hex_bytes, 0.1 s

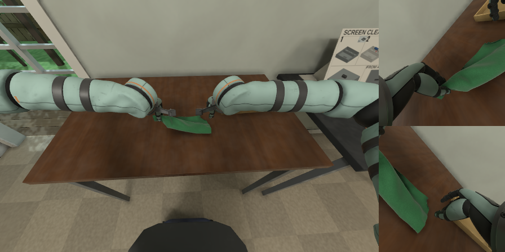R 87 372 336, 0 100 0, -4 0 100, 11, tips 13 37 104, 17 80 105, 3 42 106. L -113 372 328, 0 100 0, 5 0 -100, 0, tips 13 -31 105, 18 -44 106, 3 -43 106. Base. Head -2 38. Camera 454, 1 79 61, 100 -1 0

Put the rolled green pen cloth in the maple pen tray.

800800800800800800E3F8008008008007ED7FC800800800800800800800800800FFF800800800800800800800800800800800800800800
